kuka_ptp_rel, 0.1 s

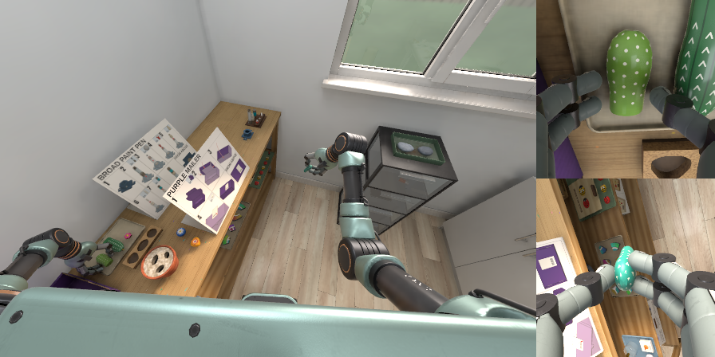R joints 28 -3 87 16 -91 126, 633 -147 239, 37 31 -88, -44 -77 -46, 10, tips 0 -16 145, 12 10 146, -12 12 146. L joints -12 56 51 70 -60 122, 260 688 26, 0 0 -100, 93 -36 0, 39, tips 0 29 145, 12 -27 147, -12 -28 146. Torso joints 914. Base. Head 3 53. Camera 128 7 817, 60 3 -80, 6 -100 0

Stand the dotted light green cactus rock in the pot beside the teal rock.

R: GRIP(0.0)
L: PTP_REL {A1 0.16, A2 -0.17, A3 -0.26, A4 -0.12, A5 0.07, A6 -0.18}
L: GRIP(39.4)
